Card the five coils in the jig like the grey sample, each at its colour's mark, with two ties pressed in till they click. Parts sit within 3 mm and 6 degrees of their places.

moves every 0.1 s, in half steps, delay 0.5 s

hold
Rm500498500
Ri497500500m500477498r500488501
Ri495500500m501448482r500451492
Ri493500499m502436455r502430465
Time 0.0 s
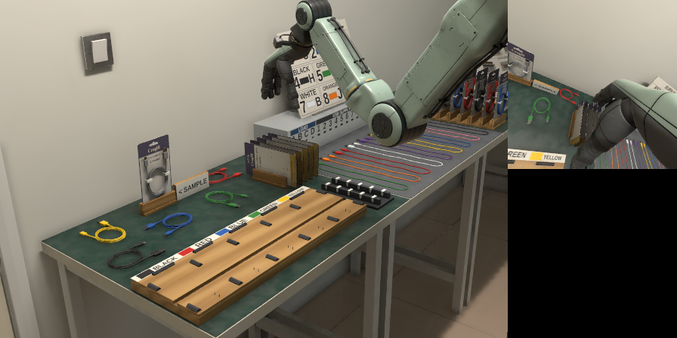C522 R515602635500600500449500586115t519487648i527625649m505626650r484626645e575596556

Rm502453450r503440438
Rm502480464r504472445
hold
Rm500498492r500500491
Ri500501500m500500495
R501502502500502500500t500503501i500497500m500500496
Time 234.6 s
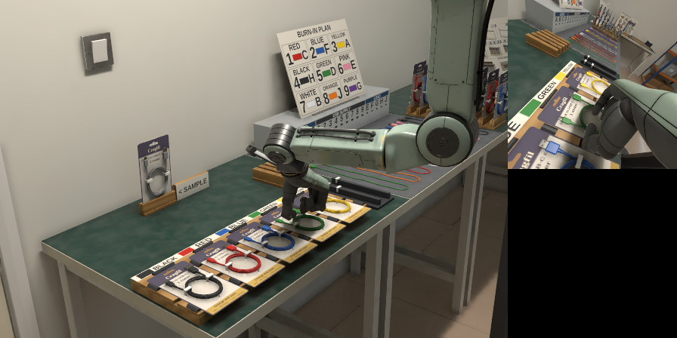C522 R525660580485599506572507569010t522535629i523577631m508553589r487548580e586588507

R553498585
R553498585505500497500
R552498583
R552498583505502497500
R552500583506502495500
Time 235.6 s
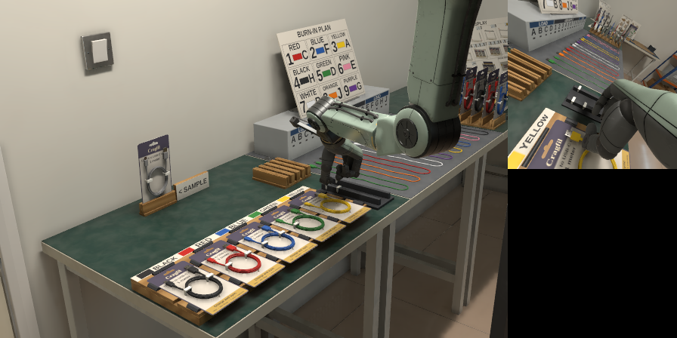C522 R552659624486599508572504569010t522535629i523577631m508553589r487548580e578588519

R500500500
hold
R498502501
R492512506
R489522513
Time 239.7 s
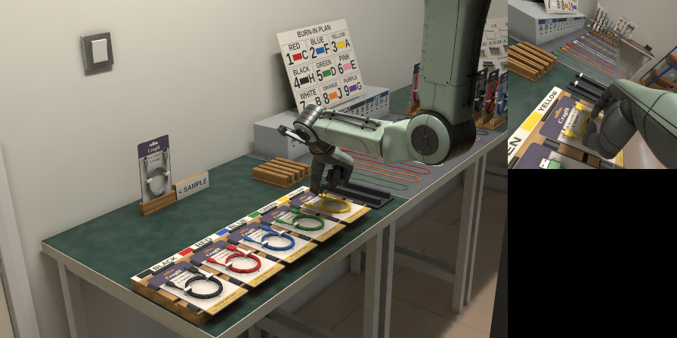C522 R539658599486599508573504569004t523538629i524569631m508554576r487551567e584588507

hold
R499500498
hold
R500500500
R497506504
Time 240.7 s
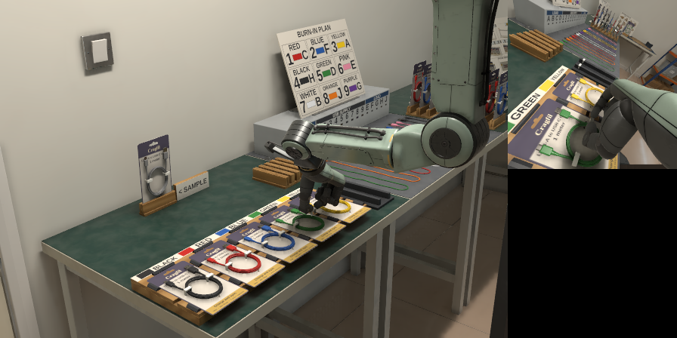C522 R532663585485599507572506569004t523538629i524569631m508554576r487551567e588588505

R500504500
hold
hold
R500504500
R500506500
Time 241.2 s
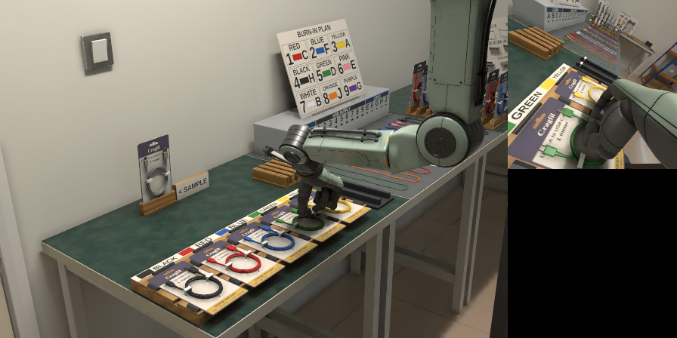C522 R531666586485599507573506568004t523538629i524569631m508554576r487551567e586588506

hold
R500504500
hold
hold
R500500500
hold
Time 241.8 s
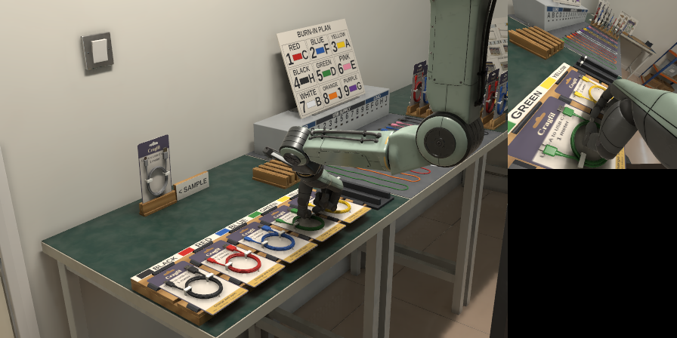C522 R532666585485599507573506568005t523538629i524569631m508554576r487551567e586588506

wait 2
Rt500505498i501496498r500501500
Rt500501500i500499500r500501500
Rt500499500i500501500r500499500
Rr500499500
Rt500498500i500502500
Rt500498500
Rt500495500i499505500m500500501r500500501
Rt500497500i499507500m500499506r500499506
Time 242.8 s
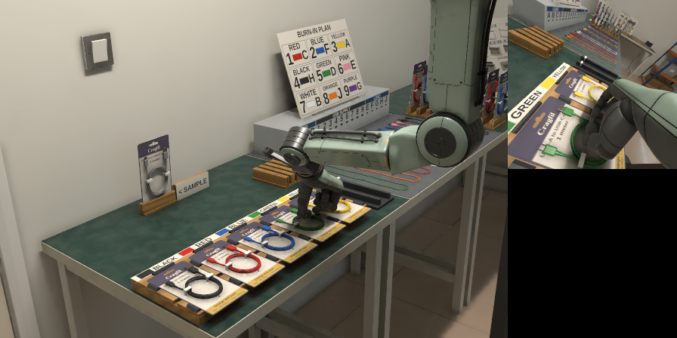C522 R532666585485599507573506568005t522537629i524569631m508554576r487551567e586588506

Rt500499500m500498509r500498509
Rt500502500m500498509r500498509
Rm500500507r500499506
Rm500501505
R501490502r500500502
R503468505t500501500
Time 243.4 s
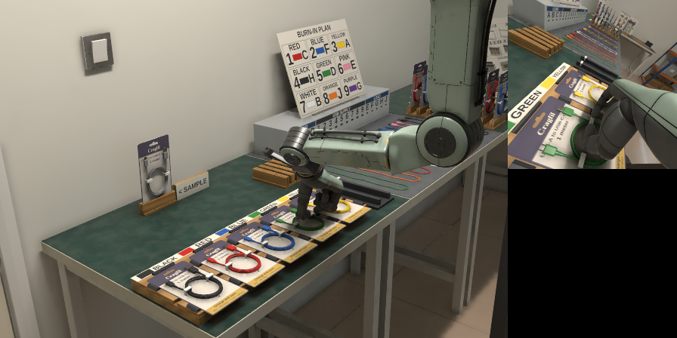C522 R532666585485599507573506568012t522533629i523577631m508552581r487549573e586588506

R510458520
R522472552
R534488579
R538496591
R540500590
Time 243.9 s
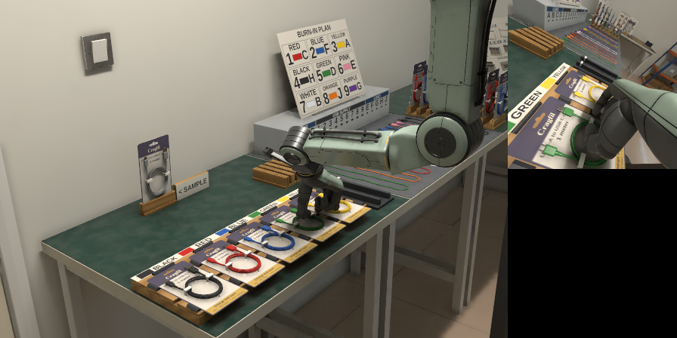C522 R532665586486599507573506568011t522535629i523578631m508553589r487548579e587588505

R540498590
R540498590504500498500
R540498590
R538498591504500498500
R538498591505500497500
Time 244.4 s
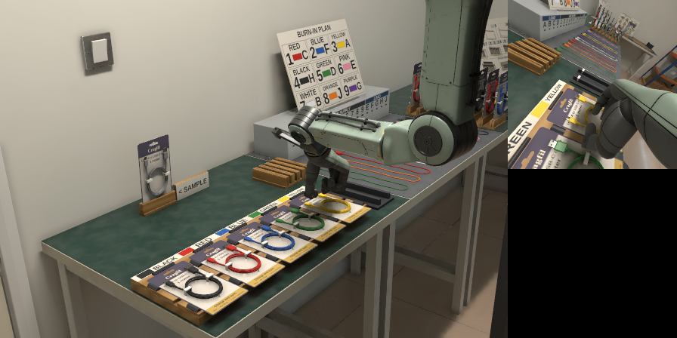C522 R539659604485599506572507569010t522536629i523578631m508553589r487548580e581589511

R538500591504500495500
R539502588504500495500
R533508577
R521524550504502498500
R509532522
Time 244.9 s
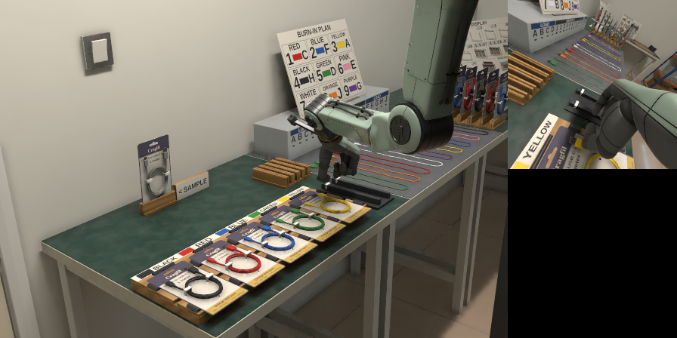C522 R550659629485599507572506569010t522536629i523578631m508553589r487548580e575587525

R503520505
R500504500502500499500
hold
hold
R492512506
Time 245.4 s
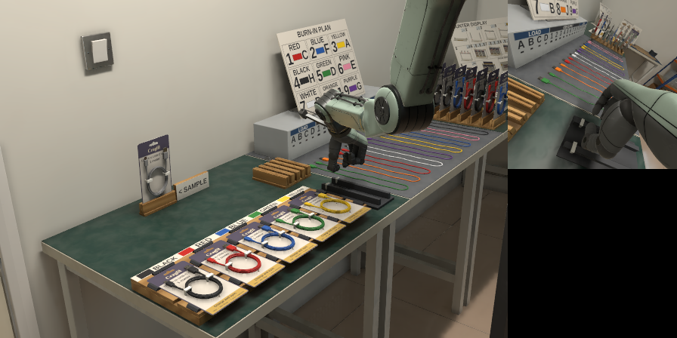C522 R559663648488599509573503569010t522536629i523578631m508553589r487548580e572583540

R486524512
R491526509
R497522504
R500510500
R501502497
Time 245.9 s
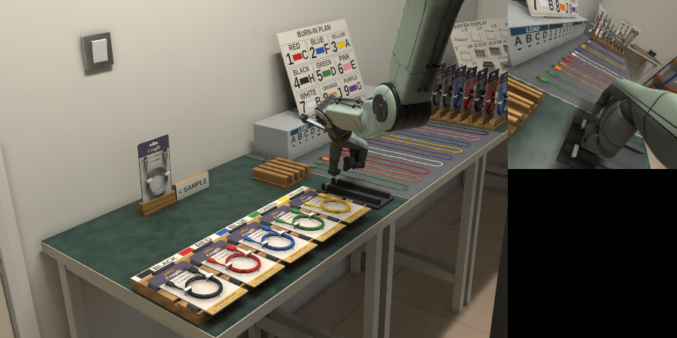C522 R559664649488599510573502569010t522536629i523578631m508553589r487548580e572583541

hold
hold
Rt500501500i500498500
Rt500504500i501495500
hold
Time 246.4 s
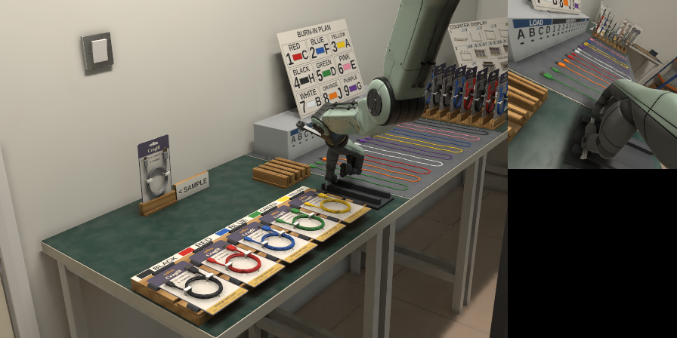C522 R557670651488599510573502569010t522536629i523578631m508553589r487548580e570581545

Ri501495500
Rt499497500i500495500
Ri500495500
Rt500497500i501495500
Ri500498500
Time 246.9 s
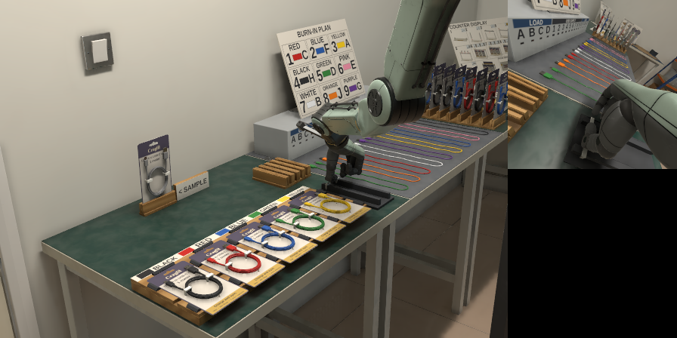C522 R557670650488599510573502569007t523538629i524574631m508553589r487548580e570581545

Rt500503498i500498498r500500499
Rt501506497i501496497m500500496r500500497
Rt501508497i501494496r500500496
Rm500500496
Rt500508497i501492496m500500496r500500496
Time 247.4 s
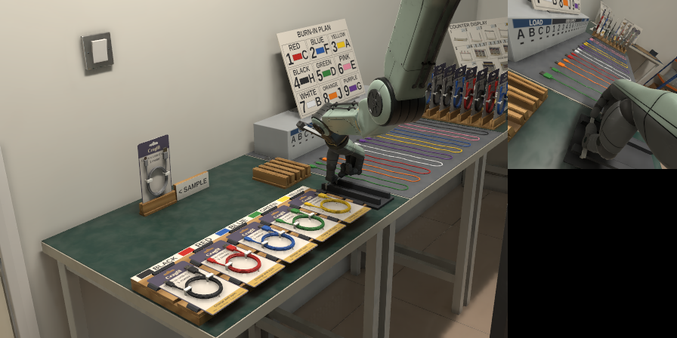C522 R557670650488599510573502569006t522535629i525568631m508553589r487548580e570581545

Rm500500496
R500496500m500500496r500500497
R500474500m500500496r500501497
R499452494
R491452464m500500497r500501497
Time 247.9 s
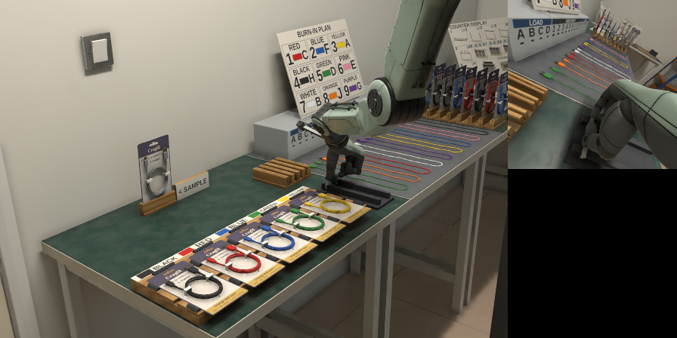C522 R557669650488599510573502569004t522537629i524568631m508553584r487548575e570581545

R481466433498500501500m500501497r500501497
R477484415
R473494408497498504500
R474500405r500502499
R474500405496500502500
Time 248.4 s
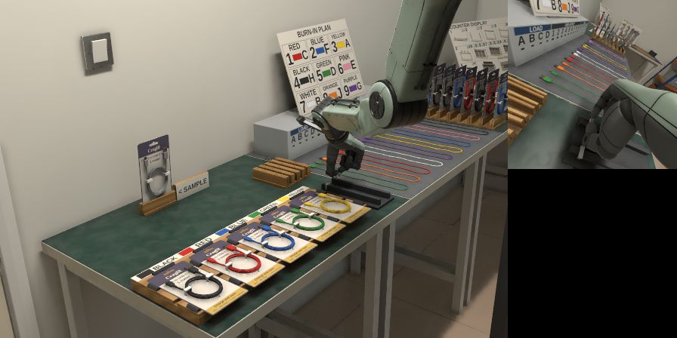C522 R556661647488599510573502569004t522537629i524568631m508553578r487549570e572584538

R473500404
R473500404496500502500
R473500404
R476502409
R481516433496500502500
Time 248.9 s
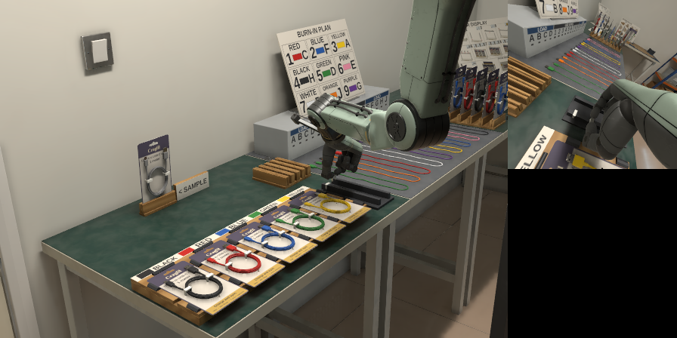C522 R550659625486599509572503569005t522537629i524568631m508554576r487551568e578588518

R488528459
R494522480
hold
hold
hold
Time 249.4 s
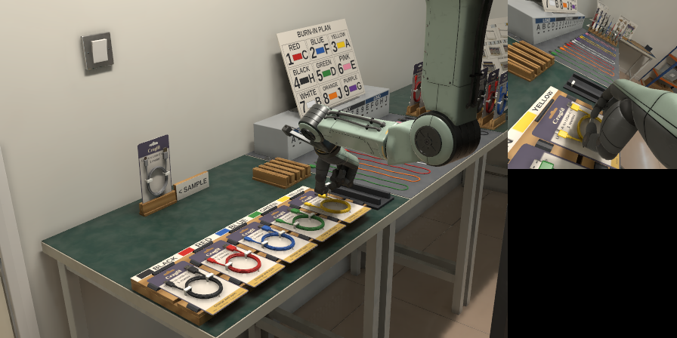C522 R543660598486599508572505569005t522537629i524568631m508554576r487552567e586588504

R496504505
R493510508
R496510505
R498510501
R500510500
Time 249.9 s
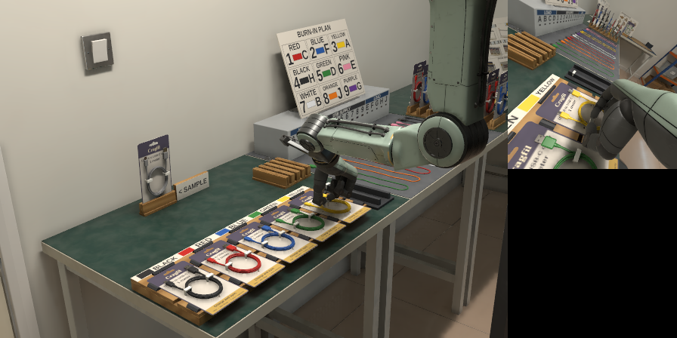C522 R542663595485599507572506569005t522537629i524568631m508554576r487552567e587588504

R500508500
hold
hold
hold
R500504500
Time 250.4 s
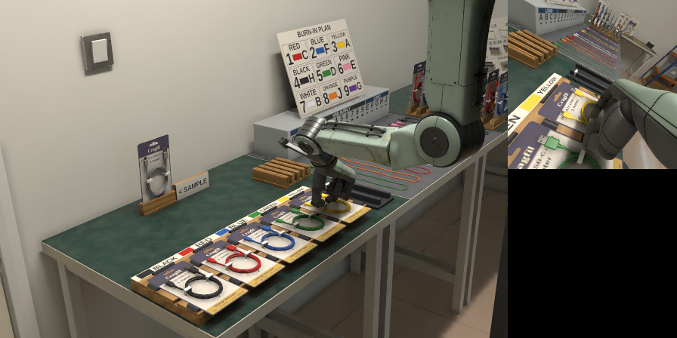C522 R541665596485599507572506569005t522537629i524568631m508554576r487552567e586588505

R500506500
R500504500
hold
hold
Rt501504498i501496498
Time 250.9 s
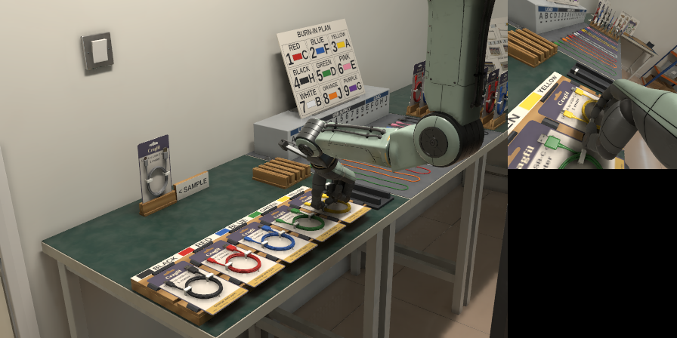C522 R541666596485599507572506569005t522537629i524568631m508554576r487552567e585588505

Rt500500501i500499500
Rt500499500i500501500
hold
Rt500498500i500502500
Rt500498500i500502500
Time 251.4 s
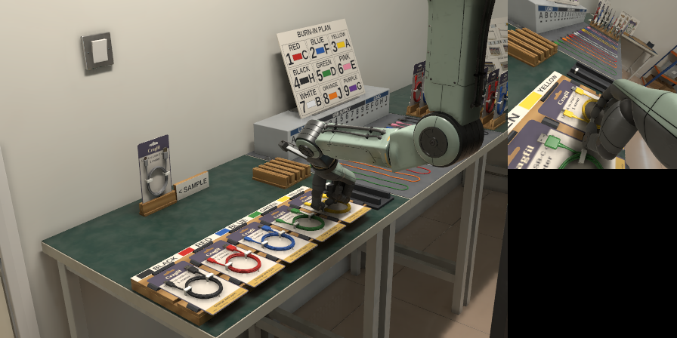C522 R541666596485599507572506569005t522537629i524568631m508554576r487552567e585588505

Rt500494500i499505500m500500501r500500501
Rt500496500i499507500m500499506r500498505
Rt500499500m500500507r500497508
Rt500503500m500500507r500497508
Rt500504500m499500507r500499506
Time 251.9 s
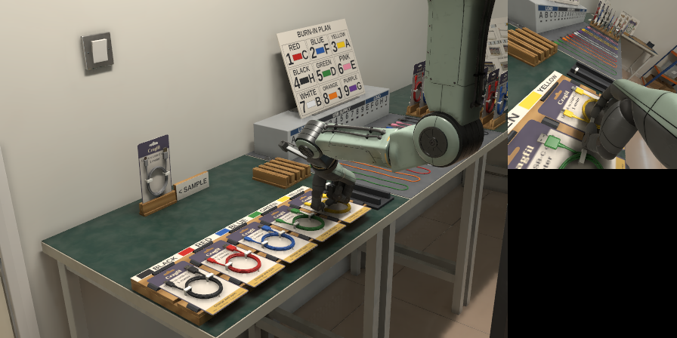C522 R541667596485599507572506569007t522536629i524570631m508554576r487552567e585588505

Rm499499506r500500504
R500486500r500500503
R502464504
R506458524
R511472557502500499500m500500501
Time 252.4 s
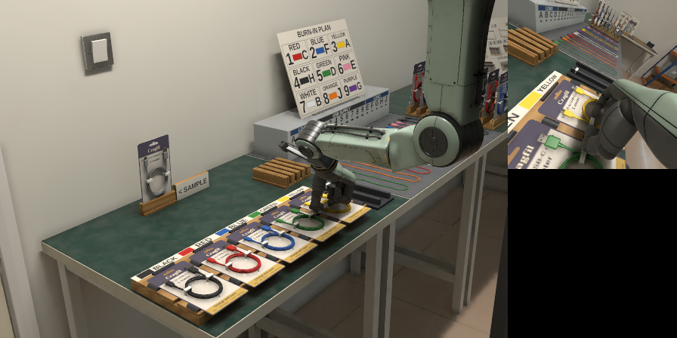C522 R541667596485599507572506569012t522534629i523577631m508553585r487548577e585588505

R518488583
R520496591501500497500
R520498591503500496500
R520498591
R519500589505500497500
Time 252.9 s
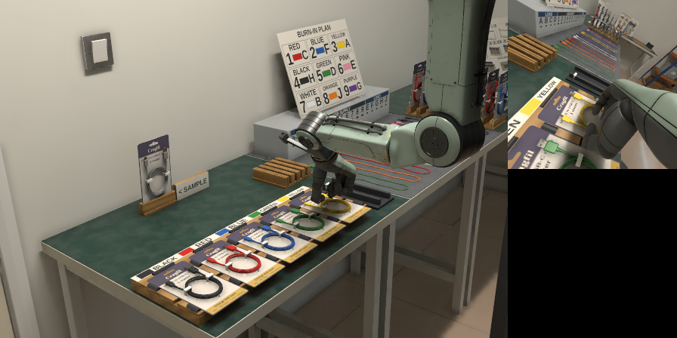C522 R542659603485599507572506569010t522536629i523577631m508552589r487548579e584589507

R518502587
R516512570
R510528542503502496500
R504530516
R500514504
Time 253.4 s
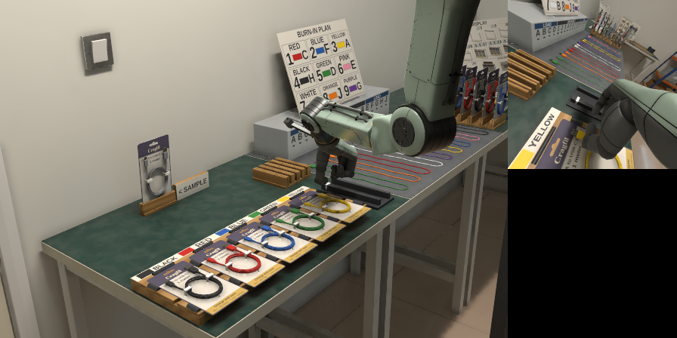C522 R547659626486599508572504569010t522536629i523577631m508552590r487548579e575587523

hold
hold
hold
R494514505
R489526510
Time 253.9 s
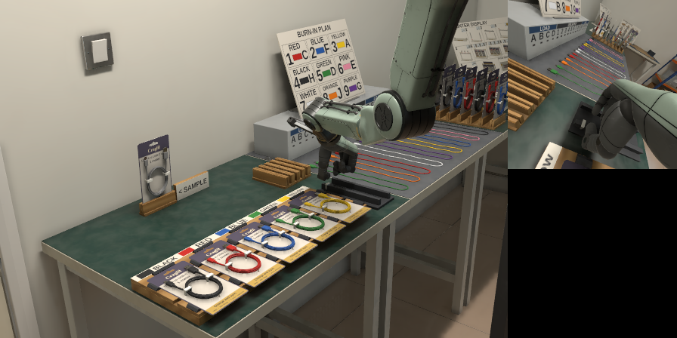C522 R550664639489599510572502569010t522536629i523577631m508552590r487548579e571585533

R491524509
R496520502
R500512500
R500502500
hold
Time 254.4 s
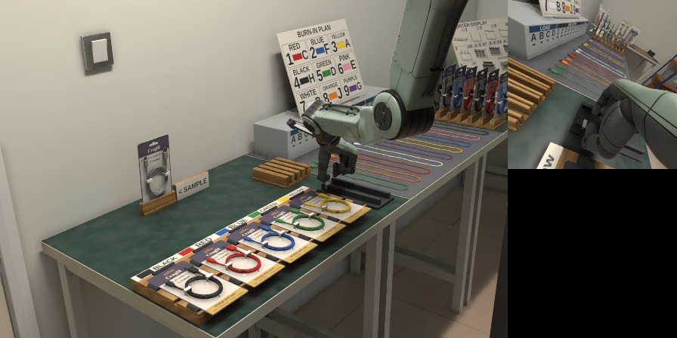C522 R549666640489599510573501569010t522536629i523577631m508552590r487548579e570584536

hold
Rt500501500i500498499
Rt500504500i501494499
hold
Ri500495500
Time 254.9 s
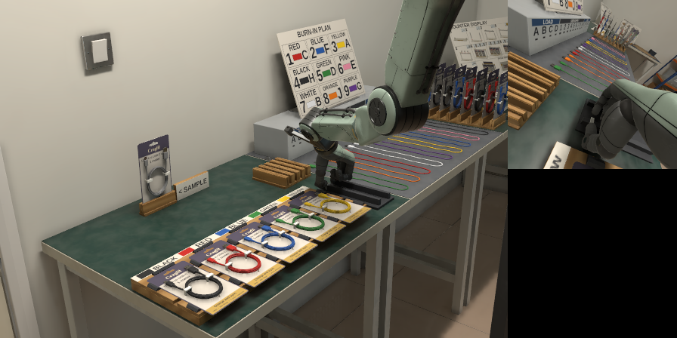C522 R549669641489599510573501569010t522536629i523577631m508552590r487548579e569584537

Rt500497500i500496500
Rt500497500i500495500
Ri501495500
Ri500495500
Ri500499500
Rt500504499i500498498m500500499r500500499
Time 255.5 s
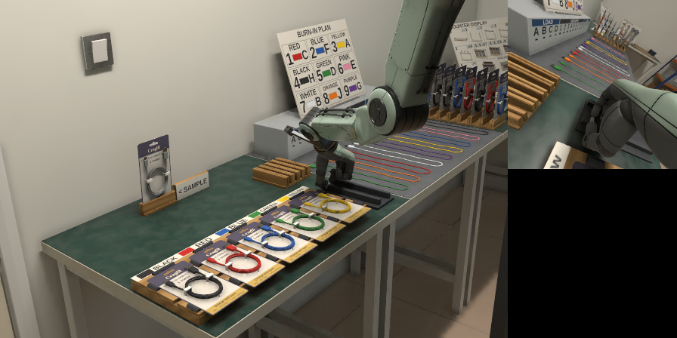C522 R549669641489599510573501569004t522538629i524571631m508552590r487548579e570584537

Rt501506498i501495497m500500496r500500496
Rt501508497i501494496
Rt501507497m500500496r500500496
Rt501508496i502492496m500500496r500500497
Rm500500496r500500497
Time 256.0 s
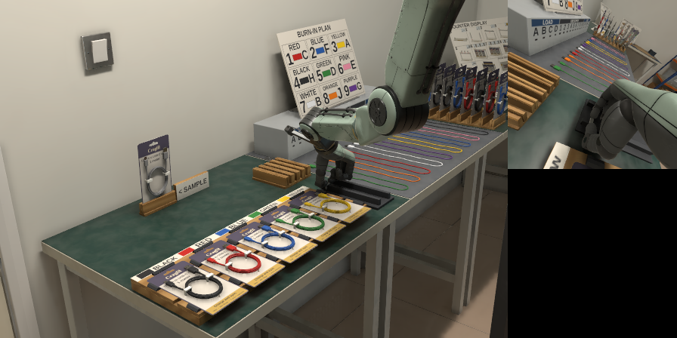C522 R549669641489599510573501569005t522536629i524567631m508552590r487548579e570584537

Rm500500496r500500497
R500496500t500508497m500500496r500501497
R500474500
R502452495m500500497r500501497
R503454467499500503500m500501497
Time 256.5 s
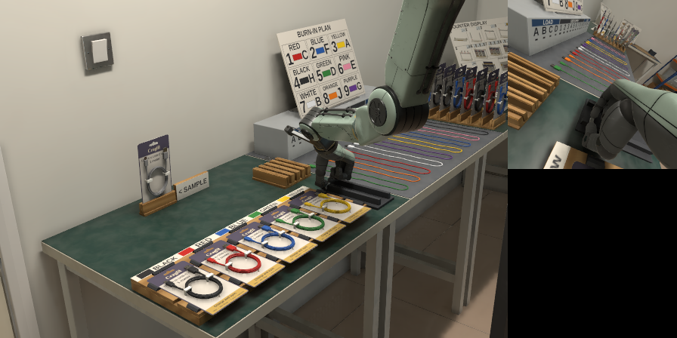C522 R549669641489599510573501569004t523537629i525568631m508552583r487548574e570584537

R507466436
R510482414496500502500m500501498r500502499
R510494405
R511500404496498502500
R512502410496498505500
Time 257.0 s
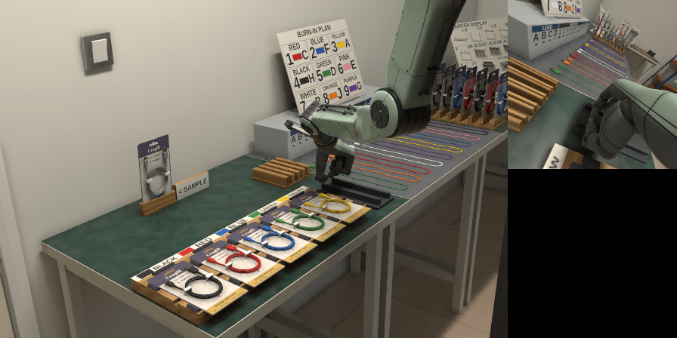C522 R549662638488599510573502569004t523537629i525568631m508553577r487550569e572585531

R508514433
R504526460
R502522483
R500508496
hold
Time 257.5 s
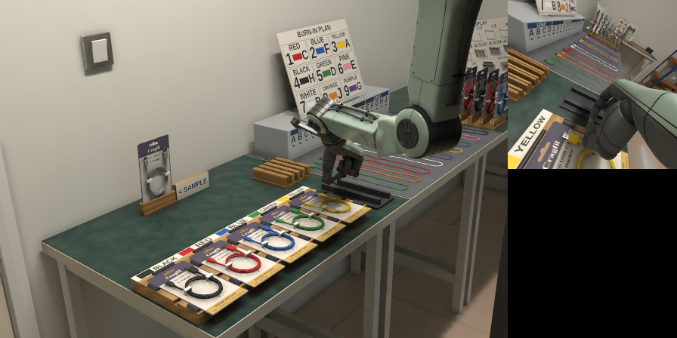C522 R552659615486599508572504569004t523537629i525568631m508554576r487552568e582589509

hold
R498506501
R497512504
R498512505
R499508503500502500500
